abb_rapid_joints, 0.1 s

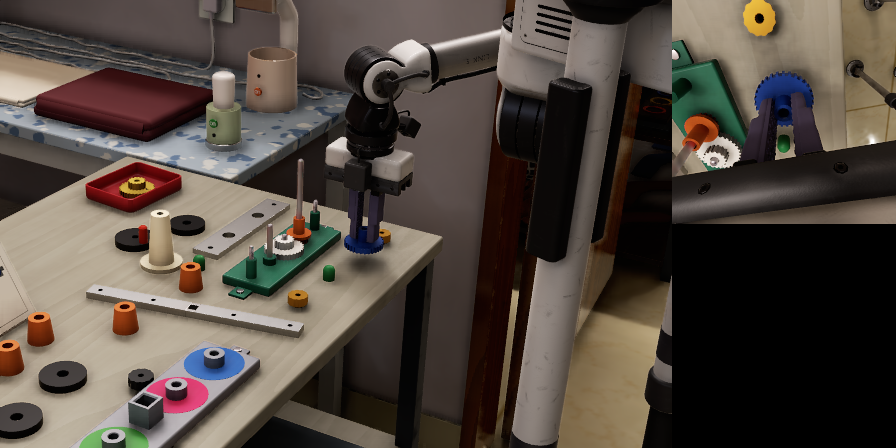R joints 77 94 -98 143 -94 82 139, 534 -28 49, 1 0 -100, -96 -30 -1, 15. Torso joints 623. Base. Camera -397 1015 716, 62 -66 -43, -71 -70 4
MoveAbsJ [76.5,94.0,-97.8,143.1,-94.4,81.7,139.5], vmax, fine, tool0;
g_MoveTo 15.2;
Set_torso [623.3];
Set_base [0.0,0.0,0.0];

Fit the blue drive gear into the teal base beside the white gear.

MoveAbsJ [75.5,97.0,-89.6,142.6,-85.9,84.2,139.7], vmax, fine, tool0;
g_MoveTo 0.2;
